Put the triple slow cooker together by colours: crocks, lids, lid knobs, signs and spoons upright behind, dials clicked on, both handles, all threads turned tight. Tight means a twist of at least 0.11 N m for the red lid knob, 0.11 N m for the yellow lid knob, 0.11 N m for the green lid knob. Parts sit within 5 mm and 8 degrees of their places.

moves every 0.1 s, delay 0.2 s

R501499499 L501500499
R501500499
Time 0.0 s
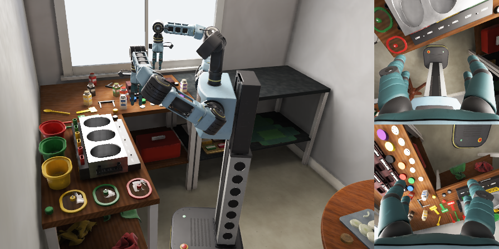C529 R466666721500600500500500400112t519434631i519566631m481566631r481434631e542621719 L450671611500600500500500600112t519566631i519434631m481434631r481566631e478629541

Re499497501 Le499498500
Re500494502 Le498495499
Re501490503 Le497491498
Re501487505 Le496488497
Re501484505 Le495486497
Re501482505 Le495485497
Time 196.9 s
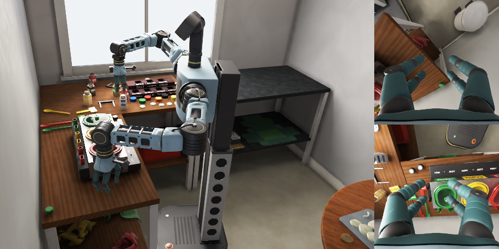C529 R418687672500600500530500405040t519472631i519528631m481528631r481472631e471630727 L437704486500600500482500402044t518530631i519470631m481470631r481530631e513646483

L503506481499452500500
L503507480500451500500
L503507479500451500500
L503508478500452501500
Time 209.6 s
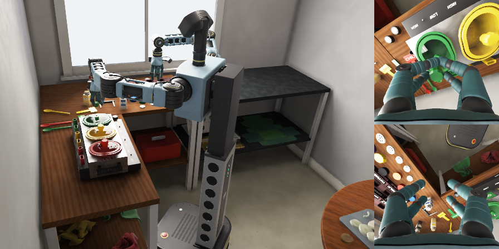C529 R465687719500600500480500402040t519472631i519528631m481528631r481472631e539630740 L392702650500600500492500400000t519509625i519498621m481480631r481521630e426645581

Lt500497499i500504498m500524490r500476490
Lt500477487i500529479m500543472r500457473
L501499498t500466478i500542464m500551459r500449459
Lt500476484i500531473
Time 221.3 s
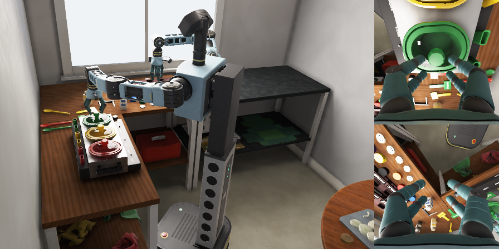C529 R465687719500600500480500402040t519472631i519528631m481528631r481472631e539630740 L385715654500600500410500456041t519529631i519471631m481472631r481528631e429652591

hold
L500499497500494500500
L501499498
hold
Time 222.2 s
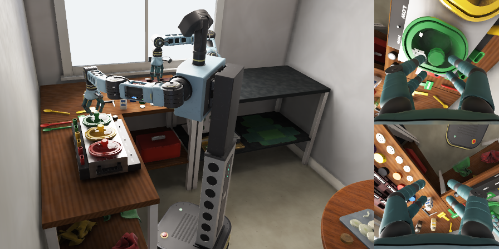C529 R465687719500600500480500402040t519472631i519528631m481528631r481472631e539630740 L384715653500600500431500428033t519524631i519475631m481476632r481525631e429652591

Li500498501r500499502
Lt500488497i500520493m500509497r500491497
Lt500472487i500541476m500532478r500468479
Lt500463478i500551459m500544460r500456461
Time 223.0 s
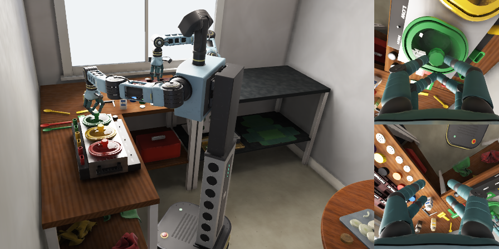C529 R465687719500600500480500402040t519472631i519528631m481528631r481472631e539630740 L384716653500600500428500431024t519520629i519479630m481496625r481505625e429652591

L511501501500565500500
L512501499500572500500
L513501497500574501500
L512501494501575500500
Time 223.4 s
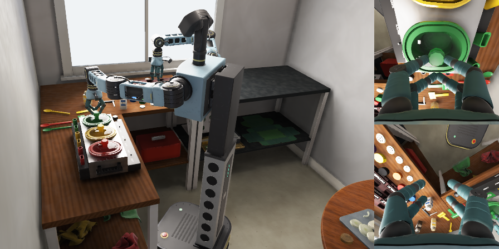C529 R465687719500600500480500402040t519472631i519528631m481528631r481472631e539630740 L386716655501600500402501480024t519520629i519479630m481496625r481505626e429652591

L511501492501576500500
L510501490500576500500
L508501488500576500500
L505501487500576500500
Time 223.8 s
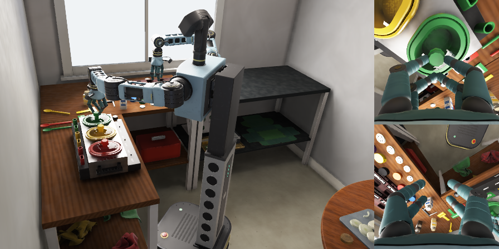C529 R465687719500600500480500402040t519472631i519528631m481528631r481472631e539630740 L390716654501600500413500550024t518519629i519479630m481496625r481505626e428652588

L503501486500576500500
L500501486501576500500
L498501486501576500500
L495501487500576499500
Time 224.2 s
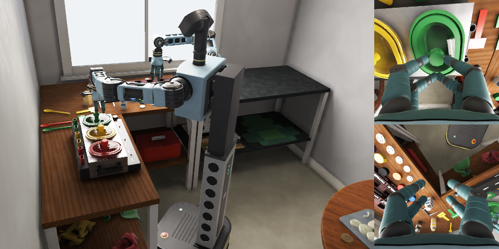C529 R465686719500600500480500402040t519472631i519528631m481528631r481472631e539630740 L392716650500600499490501600024t518519629i519479630m481496625r481505626e426652582

L493501488500576500500
L491502490500576500500
L490502492500576500500
L489502494500576499500
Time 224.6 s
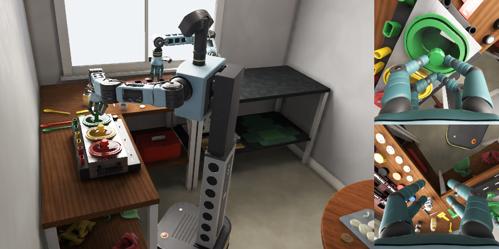C529 R465686719500600500480500402040t519472631i519528631m481528631r481472631e539630740 L391716647500600499560501580024t518519629i519479630m481496625r481505626e426652579

L488502497500575499500
L489502500500576500500
L490502502500569500500
L492502503500558500500
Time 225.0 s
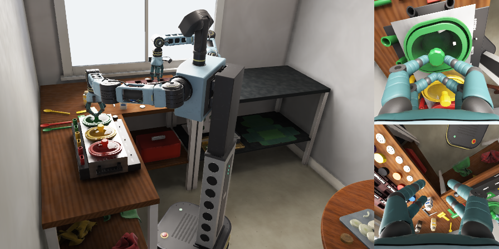C529 R465686719500600500480500402040t519472631i519528631m481528631r481472631e539630740 L388716645500600500600500508024t518519629i519479630m481496625r481505626e426652579

L495501502499542500500
hold
L500501500499511500500
hold
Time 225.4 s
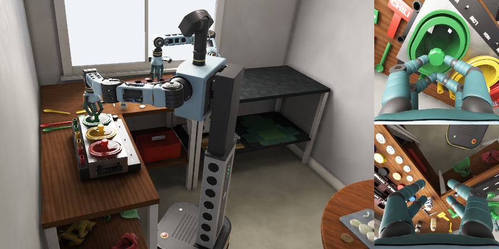C529 R465686719500600500480500402040t519472631i519528631m481528631r481472631e539630740 L384716646500600500583501444024t518519629i519479630m481496625r481505626e426652582

hold
hold
Lt500472486i500544471m500529477r500471477
Lt500490497i500517494m500511494r500489494
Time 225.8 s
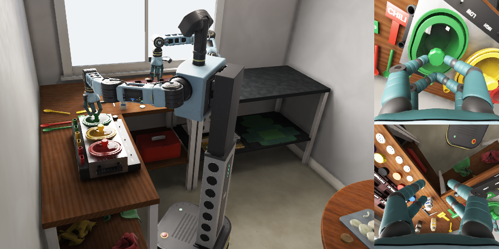C529 R465686719500600500480500402040t519472631i519528631m481528631r481472631e539630740 L384716646499600500577500436026t518521630i519478630m481495626r481506626e426652582

Lt500501500i500499500m500499500r500501500
Lt500503500i500497500m500497500r500503500
Lt500505500i500495500m500495500r500504500
Lt500509501i500493500m500484503r500515503
Lt500508501i500493500m500482504r500517504
L501500498t500503501i500497500m500483504r500516504
Lr500510503
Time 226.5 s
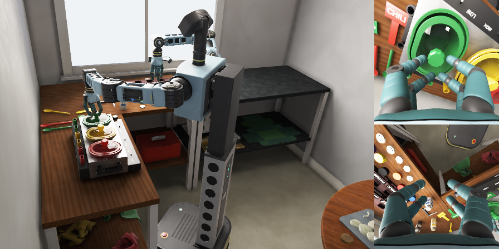C529 R465687719500600500480500402040t519472631i519528631m481528631r481472631e539630740 L384716646500600499577500436040t518529630i519472630m481483628r481517628e426652583

Lm500494501r500506501
L501499498500498500500i500501501
L502498497500488500500r500502500
L504496496501475500500
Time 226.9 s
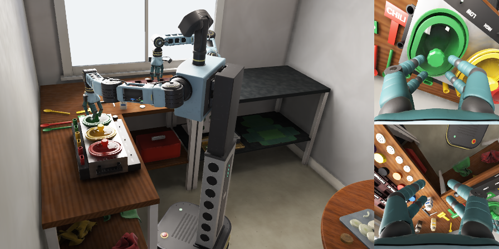C529 R465686719500600500480500402040t519472631i519528631m481528631r481472631e539630740 L384717646500600499577500436041t518528631i519471631m481473630r481527631e426652583

L507496495501457500500
L510497495500441500500m500499501
L512498497500431500500
L512499498500426500500
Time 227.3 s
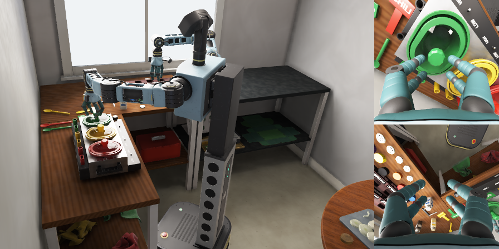C529 R465686719500600500480500402040t519472631i519528631m481528631r481472631e539630740 L386716645500600500596500470040t518528631i519471631m481472631r481528631e426652580

L512500501500425500500e500497498
L512500503500425500500
L511499505500424500500
L510499507500424500500
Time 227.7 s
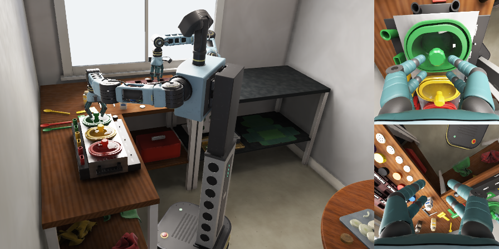C529 R465687719500600500480500402040t519472631i519528631m481528631r481472631e539630740 L390716646500600499587500550040t518528631i519472631m481472631r481528631e425651579

L507499509500424500500
L505500510500424500500
L502499510500424500500
L500499510500425500500
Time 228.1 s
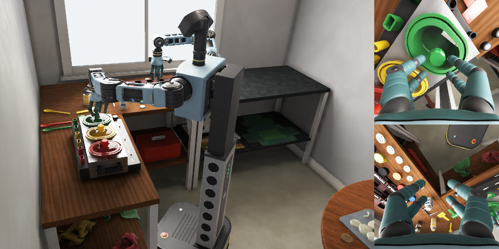C529 R465686719500600500480500402040t519472631i519528631m481528631r481472631e539630740 L392716649501600499530500595040t518528631i519472631m481472631r481528631e426651580

L497499510500425501500
L496500509500425501500
L494500508500424501500
L492500506500424500500
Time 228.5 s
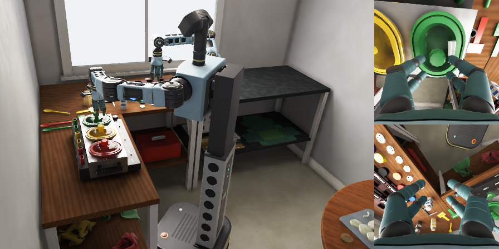C529 R465687719500600500480500402040t519472631i519528631m481528631r481472631e539630740 L391716653501600500440501580040t518528631i519472631m481472631r481528631e427651586

L490499503500424500500
L489499501500425500500
L489499498500425501500
L490500496500427501500
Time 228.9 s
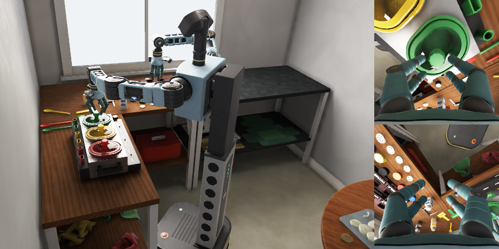C529 R465687719500600500480500402040t519472631i519528631m481528631r481472631e539630740 L388716654501600500402501519040t518528631i519472631m481472631r481528631e428652589

L492500495500436501500
L494500495500449500500
L496499496501468500500
hold
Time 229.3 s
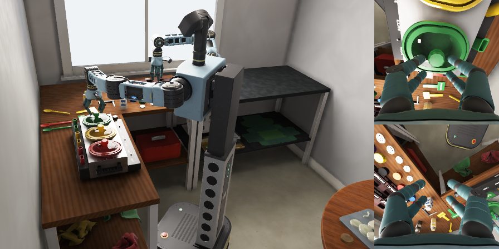C529 R465687719500600500480500402040t519472631i519528631m481528631r481472631e539630740 L384716654500600500420500440040t518528631i519472631m481472631r481528631e429652592

hold
L501499498500498500500
hold
hold
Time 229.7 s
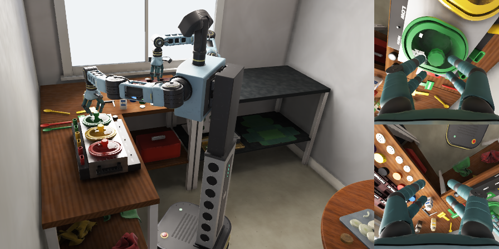C529 R465687719500600500480500402040t519472631i519528631m481528631r481472631e539630740 L384716653500600501430500429040t518528631i519472631m481472631r481528631e429652591

hold
Lt500489501i500511500m500511500r500489501
Lt500491498i500516496m500516496r500486497
Lt500497500i500505500m500505500r500497500
Lt500498499i500503499m500504499r500496499
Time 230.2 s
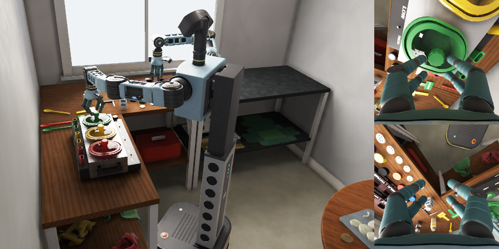C529 R465687719500600500480500402040t519472631i519528631m481528631r481472631e539630740 L384716653500600500430500428028t518522631i519478631m481479631r481521631e429652591

Lt500481494i500526490m500522491r500478491
Lt500467484i500544472m500541473r500458473
Lt500461476i500552457m500546460r500454460
Lt500463477i500551458m500533470r500466470
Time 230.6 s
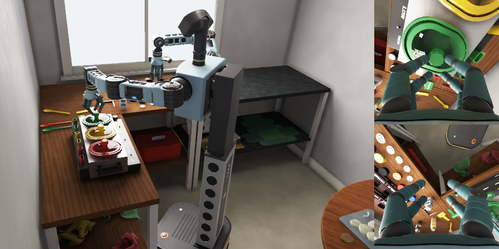C529 R465687719500600500480500402040t519472631i519528631m481528631r481472631e539630740 L384716653500600500430500429025t518521631i519479631m481491628r481510627e429652591

L502500499500507500500t500464479i500551460m500532473r500467473
L504501500500518500500t500466480i500550462m500531474r500468474
L506502501500534501500t500466481m500531475r500469475
L509501502500552501500i500549463m500530475
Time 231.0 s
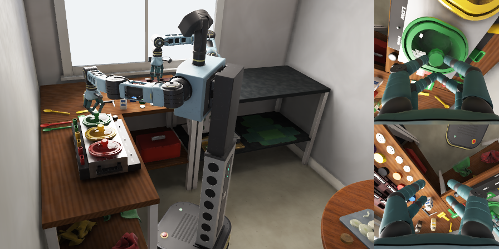C529 R465687719500600500480500402040t519472631i519528631m481528631r481472631e539630740 L384716653500600500426501433024t518519630i519479631m481495625r481505625e429652592

L511501501500565501500t500467482i500549464m500530476r500470476
L513501500500572500500i500548465
L513501497500575500500
L513501495500576500500
